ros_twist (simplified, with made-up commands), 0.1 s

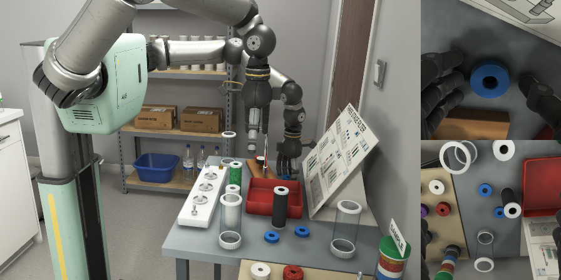R 523 -141 1134, 0 0 -100, 0 100 0, 126, tips 0 -75 145, 23 74 147, 0 74 147, -23 74 147. L 635 213 868, 0 0 -100, 32 -95 0, 55, tips 0 38 145, 23 -36 147, 0 -35 147, -23 -35 147. Base. Camera 572 -973 1429, -18 92 -34, 98 19 0

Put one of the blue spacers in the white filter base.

right_twist: {linear: {x: 0.000, y: 0.000, z: 0.000}, angular: {x: 0.00, y: 0.00, z: 0.00}}
right_gripper: {position: 0.126}
right_thumb: {thumb_x: 0.000, thumb_y: 0.000, thumb_z: 0.000}
right_index: {index_x: 0.000, index_y: 0.000, index_z: 0.000}
right_middle: {middle_x: 0.000, middle_y: 0.000, middle_z: 0.000}
right_ring: {ring_x: 0.000, ring_y: 0.000, ring_z: 0.000}
left_twist: {linear: {x: 0.000, y: 0.000, z: 0.000}, angular: {x: 0.00, y: 0.00, z: 0.00}}
left_gripper: {position: 0.040}
left_thumb: {thumb_x: 0.000, thumb_y: -0.042, thumb_z: 0.000}
left_index: {index_x: 0.000, index_y: 0.041, index_z: 0.000}
left_middle: {middle_x: 0.000, middle_y: 0.041, middle_z: 0.000}
left_ring: {ring_x: 0.000, ring_y: 0.041, ring_z: 0.000}
cmd_vel: {linear: {x: 0.000, y: 0.000}, angular: {z: 0.00}}
